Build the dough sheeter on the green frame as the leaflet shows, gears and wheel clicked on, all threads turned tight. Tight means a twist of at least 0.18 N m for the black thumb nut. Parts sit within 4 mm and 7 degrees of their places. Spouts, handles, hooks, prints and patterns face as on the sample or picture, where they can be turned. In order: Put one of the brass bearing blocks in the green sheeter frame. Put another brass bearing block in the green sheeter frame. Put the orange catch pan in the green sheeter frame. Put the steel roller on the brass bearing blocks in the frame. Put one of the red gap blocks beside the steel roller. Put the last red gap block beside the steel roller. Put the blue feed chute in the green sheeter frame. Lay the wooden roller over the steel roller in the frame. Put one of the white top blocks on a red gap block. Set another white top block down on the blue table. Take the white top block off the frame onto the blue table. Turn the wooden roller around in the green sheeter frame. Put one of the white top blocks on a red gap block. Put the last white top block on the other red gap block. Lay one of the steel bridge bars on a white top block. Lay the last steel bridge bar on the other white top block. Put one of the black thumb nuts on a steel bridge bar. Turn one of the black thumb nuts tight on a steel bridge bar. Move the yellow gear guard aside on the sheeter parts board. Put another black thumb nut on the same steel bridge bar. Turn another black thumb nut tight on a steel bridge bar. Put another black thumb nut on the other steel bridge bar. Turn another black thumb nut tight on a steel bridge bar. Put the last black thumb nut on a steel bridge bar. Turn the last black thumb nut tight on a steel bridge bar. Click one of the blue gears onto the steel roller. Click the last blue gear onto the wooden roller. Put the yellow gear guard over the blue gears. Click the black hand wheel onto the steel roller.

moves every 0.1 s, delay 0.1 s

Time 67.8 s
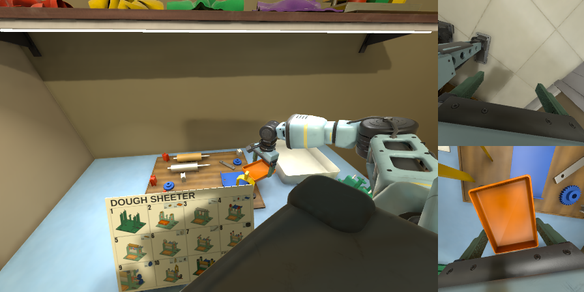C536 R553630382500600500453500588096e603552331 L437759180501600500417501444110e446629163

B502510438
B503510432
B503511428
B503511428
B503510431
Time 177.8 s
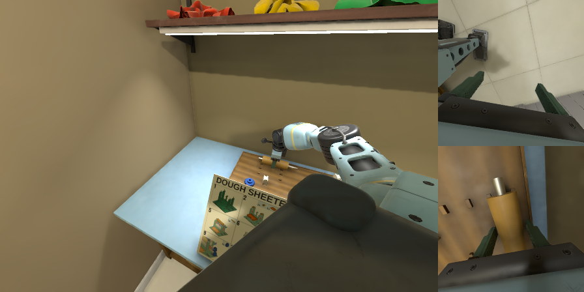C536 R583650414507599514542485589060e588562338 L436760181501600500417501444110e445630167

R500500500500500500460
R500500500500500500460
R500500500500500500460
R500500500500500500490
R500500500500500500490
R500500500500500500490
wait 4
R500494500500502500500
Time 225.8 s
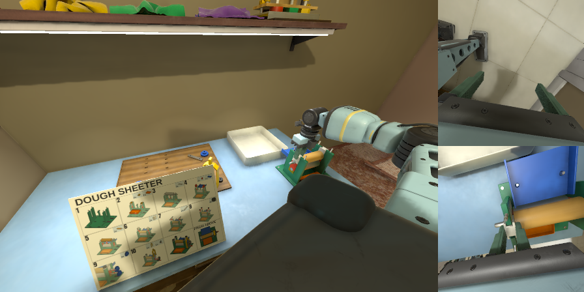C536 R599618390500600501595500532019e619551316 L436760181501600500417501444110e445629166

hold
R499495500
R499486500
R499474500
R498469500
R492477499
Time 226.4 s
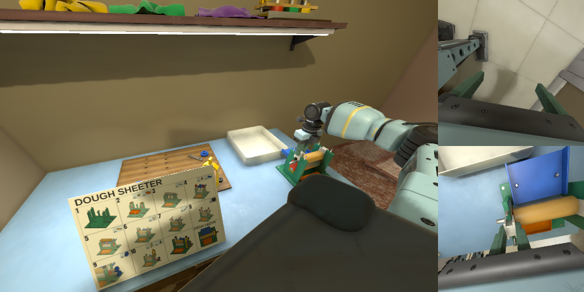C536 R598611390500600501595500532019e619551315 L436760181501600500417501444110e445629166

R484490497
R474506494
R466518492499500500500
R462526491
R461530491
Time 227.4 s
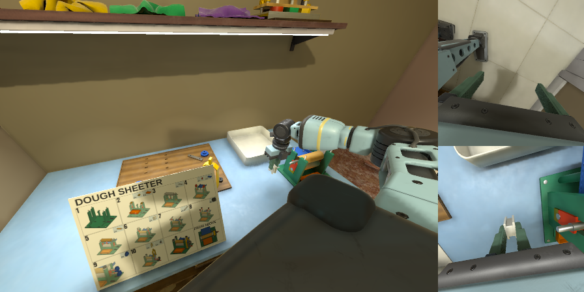C536 R566631383499600500595500532019e612555323 L436760181501600500417501444110e445629166

R488534498500500500500
R495525498
R499516499
R500509500
R500505500
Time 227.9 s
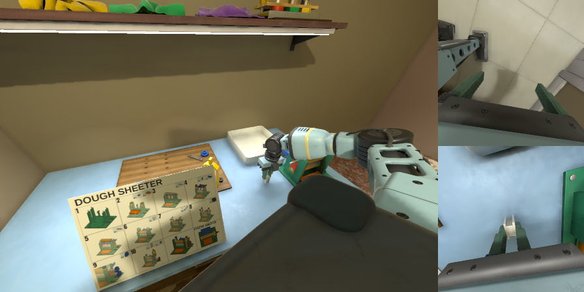C536 R562645382500600500595500532019e606558327 L436760180501600500417501444110e445629165

R500502500
R500501500
hold
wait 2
R500501500
R500503500
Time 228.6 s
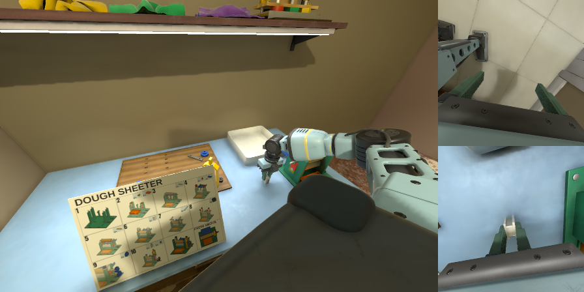C536 R562646382500600500595500532019e606559328 L437760180501600500417501444110e445629165

R501505500
R501506500
R501506500
R500505500500499500500
R500500500
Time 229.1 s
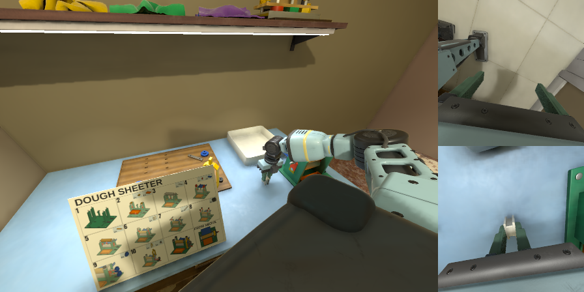C536 R562648382500600500595500532019e605560328 L436760181501600500417501444110e445629166

R500500500500500500500
hold
hold
hold
hold
R500500500499500500512
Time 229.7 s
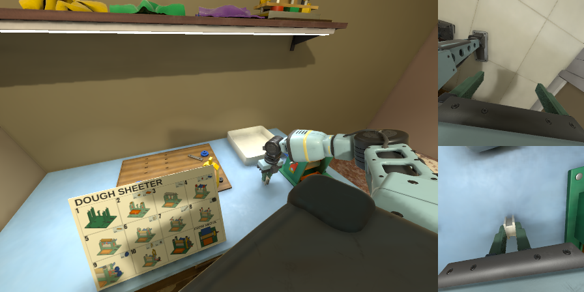C536 R562648382500600500595500532019e605560328 L437760180501600500417501444110e445629165

hold
hold
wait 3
R500497501
R500490501
R501480503500499500500
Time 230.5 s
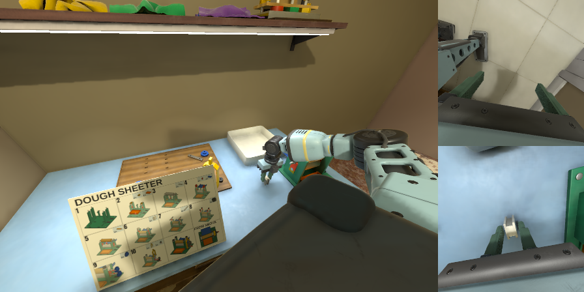C536 R562648382500600499595500532031e605560328 L437760180501600500417501444110e445629165

R503470508500496500500
R507463514500494500500
R510460522500494500500
R513460527500493500500
R514462530500493499500
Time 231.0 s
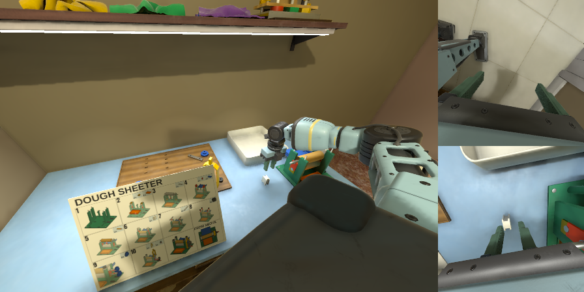C536 R565631388500600500592501539031e607556327 L436760180501600500417501444110e445629165

R514463531500493499500
R514462531500492500500
R514463530500493500500
R513466528500494499500e478489514
R511472523500495499500
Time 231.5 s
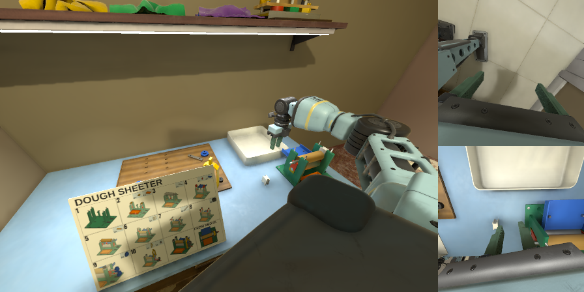C536 R573610404499600499586501552031e600553332 L437760180501600500417501444110e445629165

R508480517501496499500
R505490509
R502496504500499500500
hold
hold
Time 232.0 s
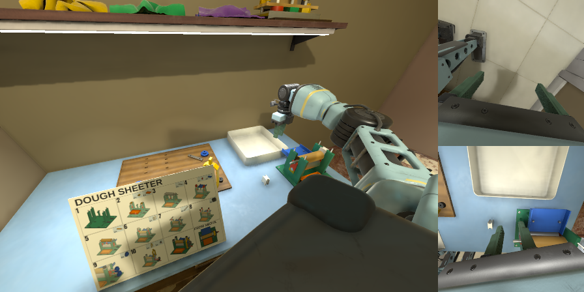C536 R577601412500600499582501557031e592549337 L436760180501600500417501444110e445629166

R500500500
B501498497
B504493486
B507485470
B510476456
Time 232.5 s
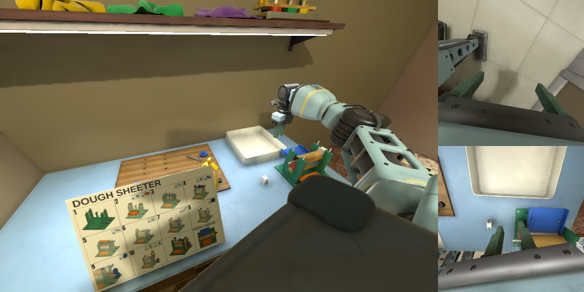C536 R577600412500600499582500557031e592549338 L437760181501600500417501444110e445629166

R502502502500500500500 B512471447
R502502501 B513469443
B513471446
B511476454
B508483467
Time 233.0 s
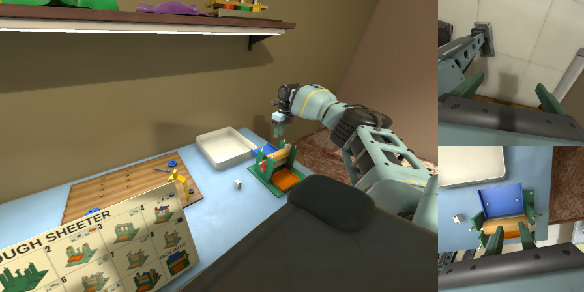C536 R576601412500600499582500557031e594549336 L436759180501600500417501444110e444629167

B504491483
hold
hold
hold
hold
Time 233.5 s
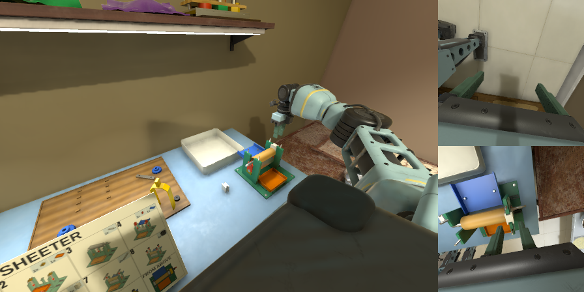C536 R576601412500600499582500557031e592549337 L437760180501600500417501444110e445629166

hold
hold
hold
R500501500
R499507500
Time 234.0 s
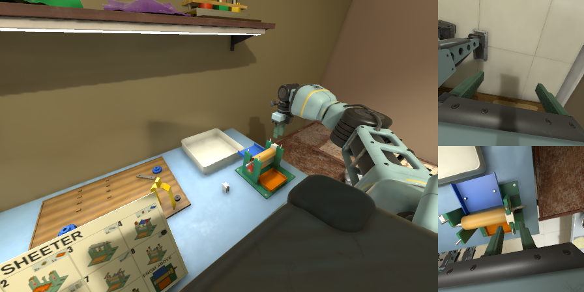C536 R576601412500600499582500557031e592549337 L437760180501600500417501444110e445629166

R499513500
R499515499501500500500
R500513499
R500508500
R500504500
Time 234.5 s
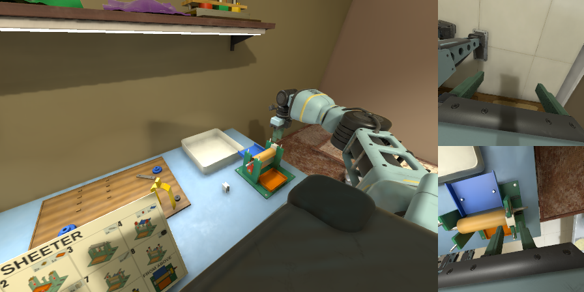C536 R576607411500600500582500557031e593551336 L437760180501600500417501444110e445629165

R500502500
hold
R500501500
hold
hold
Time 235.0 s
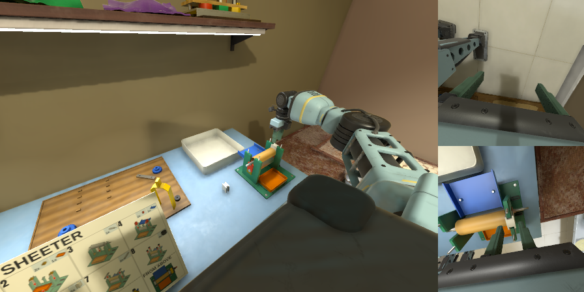C536 R576608411500600500582500557031e593552336 L436760180501600500417501444110e445629166

hold
R500507500
R500514500
R500518499500501501500
R500517499
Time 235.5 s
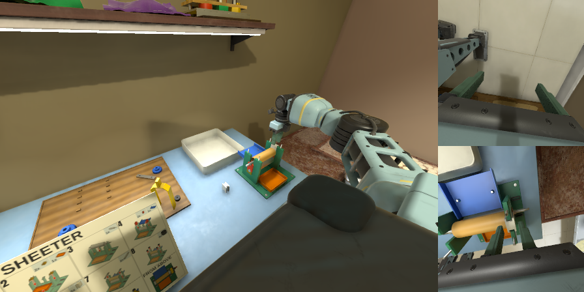C536 R576612411500600500582500557031e593553336 L437760180501600500417501444110e445629166

R500514500500500500500
R500509500
R500504500
R500501500
R500500500500500500483
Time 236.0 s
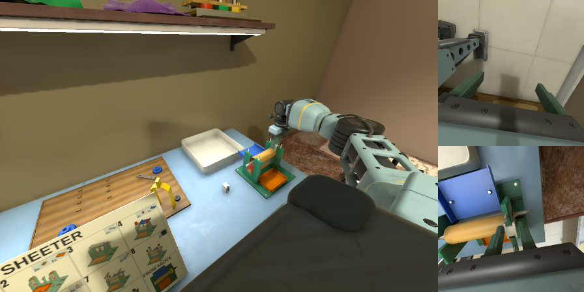C536 R576617411500600500583500556031e593555336 L436760180501600500417501444110e445629165

hold
hold
hold
hold
R500500500500500500493
R500500500500500500504
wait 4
R499492500
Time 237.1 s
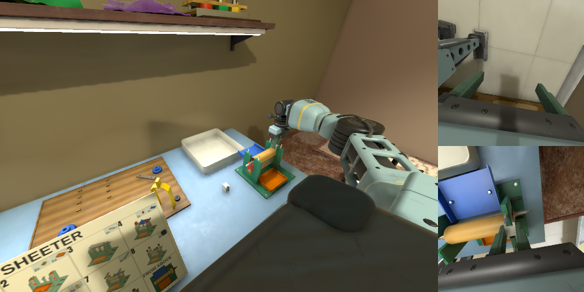C536 R576617411500600500583500557019e593555336 L437760180501600500417501444110e445629165

R499482500
R500470500
R499464499
R494465494
R488471487
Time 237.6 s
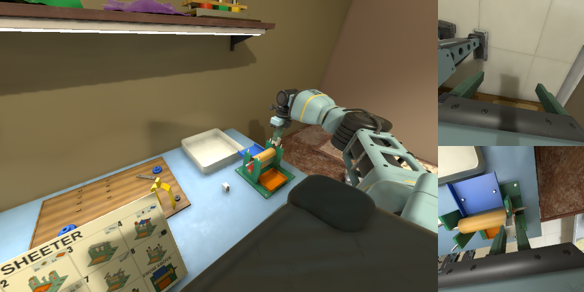C536 R575604411500600500582500557019e594552336 L436760180501600500417501444110e445629166

R479478478e514491492
R471484471e515493491
R465491465e514497491
R463498462
R462501462
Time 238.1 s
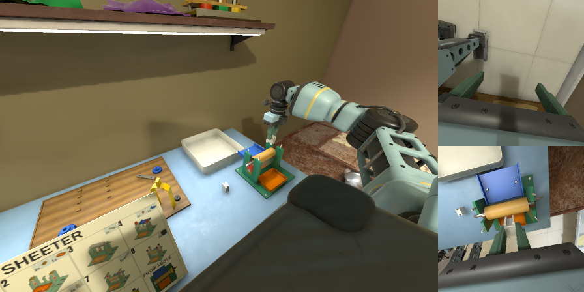C536 R561595396500600501582499557019e601548332 L436760181501600500417501444110e445629166

R462504462
R462508462499500501500
R463512462
R464517464
R466522466
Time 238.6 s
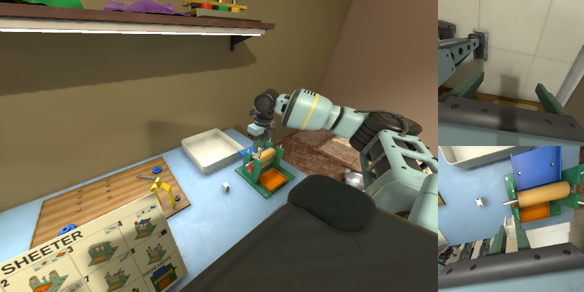C536 R540599376500600501582500557019e603550331 L436760181501600500417501444110e445629166

R470528469e491504506
R474532473e491505506
R479537478e490509506
R482544481e489512506
R485548485
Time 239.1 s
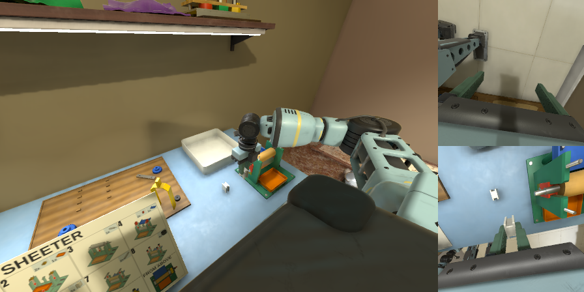C536 R526616361500600500583500556019e598553334 L437760181501600500417501444110e445629166

R487549487
R490546489
R492541491
R495530494
R497520496
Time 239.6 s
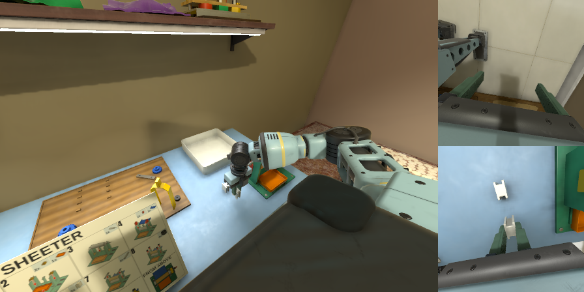C536 R520641355500600500582500557019e591562336 L436760180501600500417501444110e445629166

R499511499
R500506500
R500503500
hold
hold
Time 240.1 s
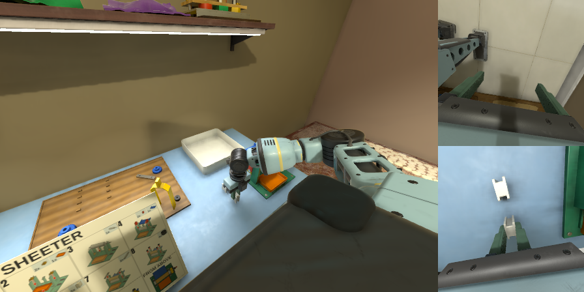C536 R519646355500600500582500557019e589565337 L436760181501600500417501444110e445629166

hold
R500501500
R500503500
R501505500
R501505500499499500500
R500504500
R499504500
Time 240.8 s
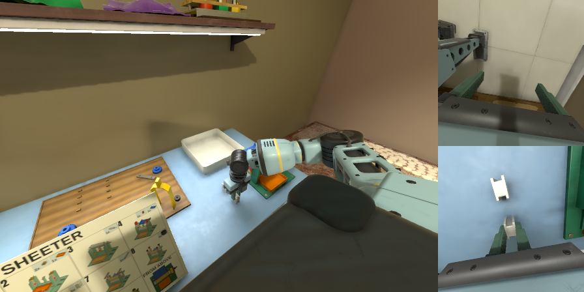C536 R520648355500600500582500557019e589565337 L436760180501600500417501444110e445629166

R500505500
R500500500
hold
hold
hold
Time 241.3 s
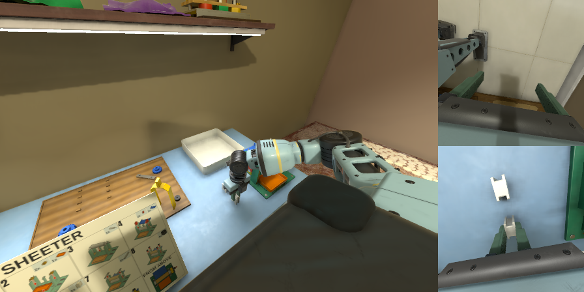C536 R519648355500600499582500557019e589566337 L437760180501600500417501444110e445629166

hold
hold
R500500500500500500512
hold
hold
hold
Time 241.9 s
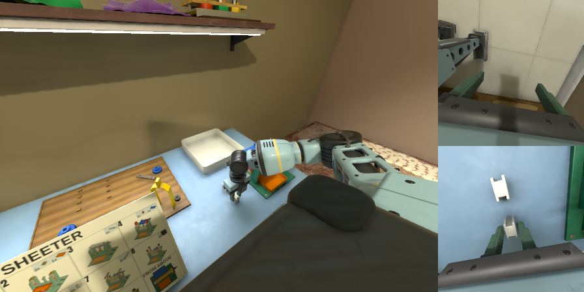C536 R519648355500600499582500557031e589566337 L436760181501600500417501444110e445629166

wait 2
R500499500
R500492500
R500484500500501500500
R502477502500506500500
R506474504500513500500
R510472507500517500500
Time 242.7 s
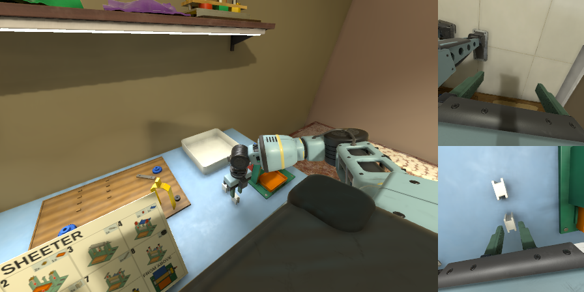C536 R520640355500600499586500552031e591564336 L436760181501600500417501444110e445629166

R513473508500518500500
R515474510500519499500
R517475510500519499529
R517476511500519500500
R517476512500518500500
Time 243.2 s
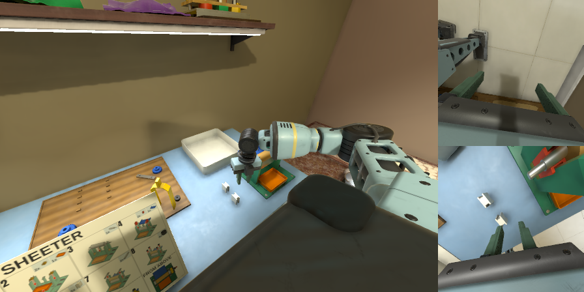C536 R528626360500600500598500519040e598558333 L436760180501600500417501444110e445629166

R518477514500518499500
R518479515500519499500
R518481517500519500500
R519483519500518500500
R519485521500518500500
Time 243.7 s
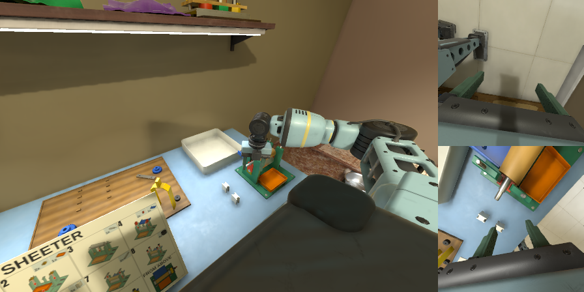C536 R539613369500600500598500480060e605554329 L436760181501600500417501444110e445629166

R518488524500519500500
R518491525500519499500
R517494526501518499500e498495502
R516496527501518500500
R516497528501519500500
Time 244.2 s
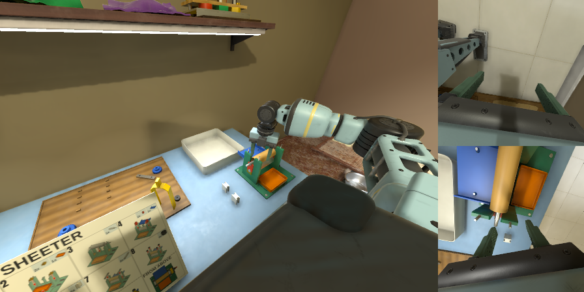C536 R548608381500600500587500450060e605552329 L437759180501600500417501444110e445629165

R516499528500519499500
R516501528500518499500
R515504526501517500500
R513506522501515500500
R508507514500511500500
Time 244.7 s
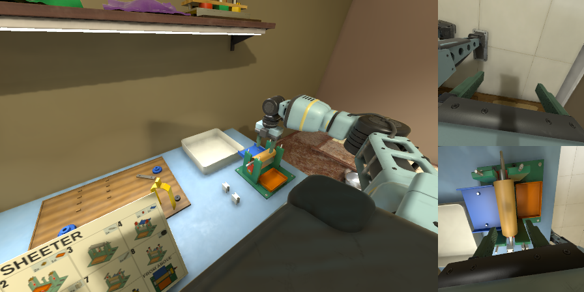C536 R557609397500600500562500422060e600553333 L437759180501600500417501444110e445629165

R504507507500507500500
R501506503501504500500
R501505501
R500503500
R500502500
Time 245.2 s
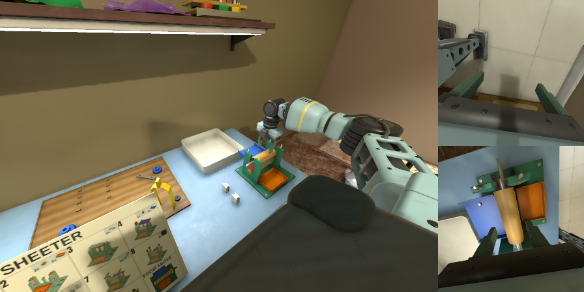C536 R559612399500600500557500418060e599554333 L437759180501600500417501444110e445629165

hold
hold
hold
R500507500
R501515500
R501522500499500499500
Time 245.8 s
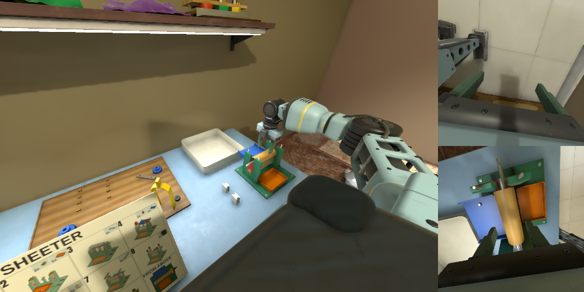C536 R558613399499600500557501418060e599554333 L437759180501600500417501444110e445629165

R500524500
R500523500
R500519500
R500514500
R500509500
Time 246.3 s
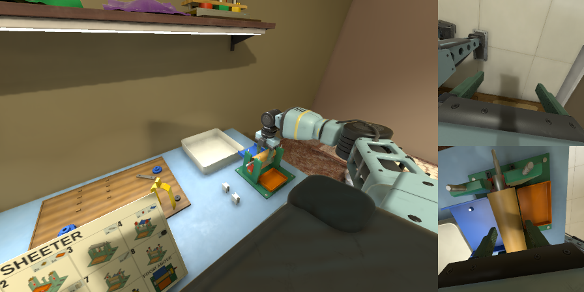C536 R559625399500600499557499418060e597558334 L437759180501600500417501444110e445629165

hold
hold
R500500500500500500460
R500500500500500500460
R500500500500500500460
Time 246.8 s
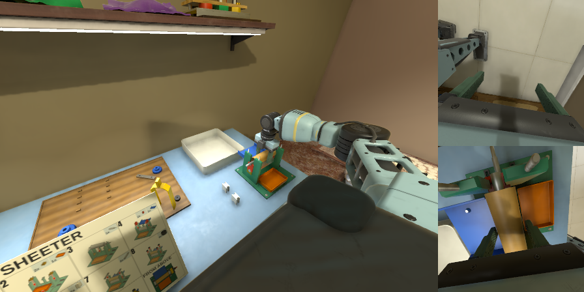C536 R559628399500600500557499418053e597559334 L437759180501600500417501444110e445629165

R500500500500500500490
R500500500500500500490
R500500500500500500490
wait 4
R500492500
R500481500
R500466500e504486498
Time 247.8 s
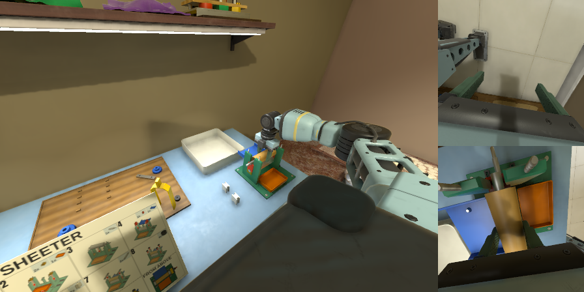C536 R559625399501600499557499418047e597558334 L437759180501600500417501444110e445629165

R499457500500499500500
R499464500500494500500
R500480500500488500500
R501490500500484500500
R500495500500482500500
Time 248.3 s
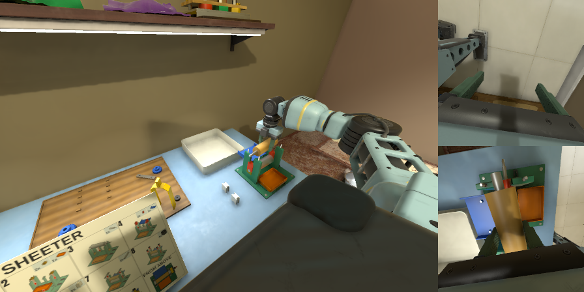C536 R559610399500600500567500425047e598553333 L436760181501600500417501444110e445629166

R500498500500482500500
R499498500500482500500
R500498500500481500500
R500498500500481500500
R500498500500482500500
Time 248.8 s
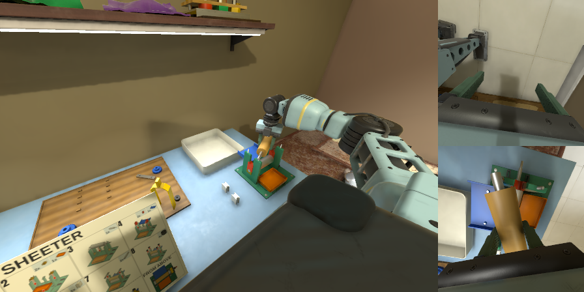C536 R558609399500600500589500453047e598553333 L436760181501600500417501444110e445629166

R500498500500482500500
R500498500499481500500
R500498500499481500500
R500498500500482500500
R500498500500482500500
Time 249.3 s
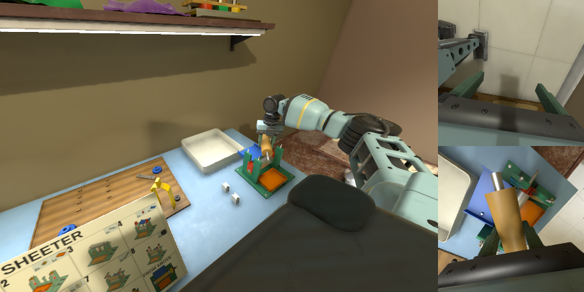C536 R558608399500600500599500487047e598553334 L436760181501600500417501444110e445629166

R500498499500482501500
R500498500500481501500e501496500
R500498500500481500500
R500497500500482500500
R500497500500482500500
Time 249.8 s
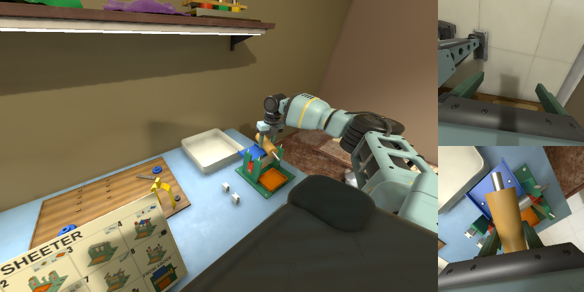C536 R559607399500600500597500523047e598552333 L437760180501600500417501444110e445629165

R500498500500482500500
R499498500500481500500
R500498500500481500500
R500498500500482500500
R500498499500482500500
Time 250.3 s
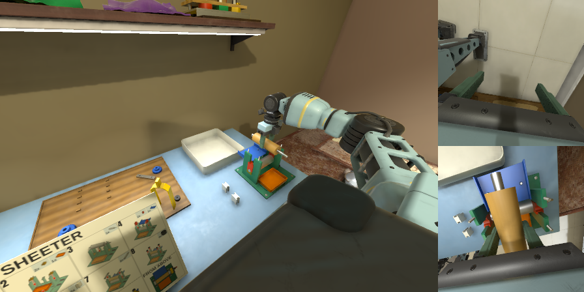C536 R559607399500600500583500556047e598552333 L436760180501600500417501444110e445629165

R500498499500481500500
R500498500500481500500
R500498500500482500500
R500497500500482500500
R500497500500482500500
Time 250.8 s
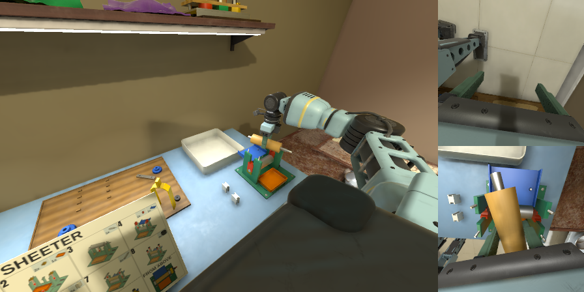C536 R559606399500600500558500581047e599552333 L436760180501600500417501444110e445629165

R500498500500482500500
R500499500500481500500e500496500
R500498500500481500500
R500497500500482500500
R500498500500482500500
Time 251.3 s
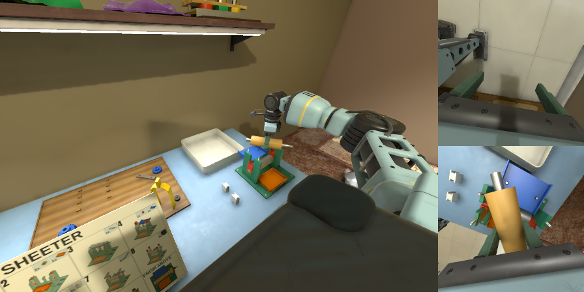C536 R559605399500600500526500597047e598552333 L436760181501600500417501444110e445629166

R500498500500481500500
R500498500500481500500
R501498500500482500500
R501498500500482500500
R500498500500481500500
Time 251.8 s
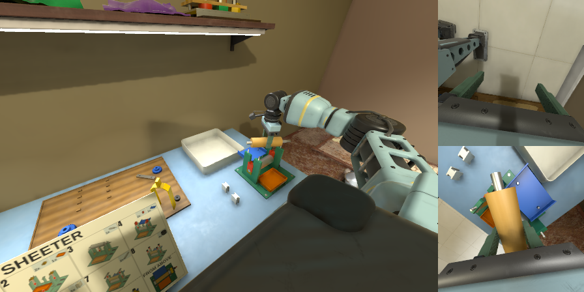C536 R559605399500600501487499599047e599552333 L436760181501600500417501444110e445629166

R500498500500481500500
R500497500500482500500
R500497500500482500500
R500498500500484500500
R501499500500486500500
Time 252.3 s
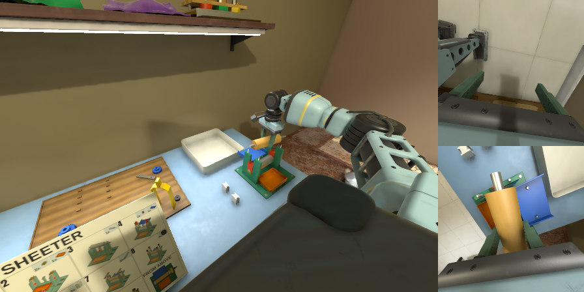C536 R559604399500600501454499589047e599552333 L436760181501600500417501444110e445629166

R502500501500489500500
R502502502500492500500
R501507501500495500500
R501511500
R501509500
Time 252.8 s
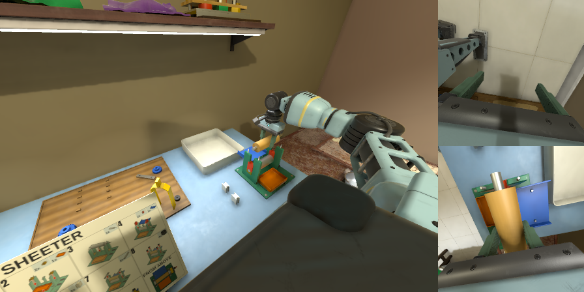C536 R560606400500600501443500582047e598552333 L436760181501600500417501444110e445629166

R500505500
R500502500
hold
R500500500
hold
hold
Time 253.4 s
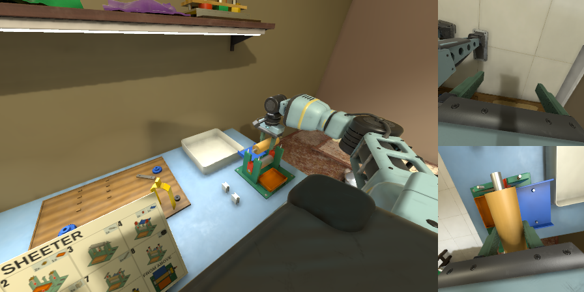C536 R560609400500600501443499582047e598553333 L436760181501600500417501444110e445629166

hold
R500501499500500501500
R500503499
R500507499
R499511499e500499500
R499516499
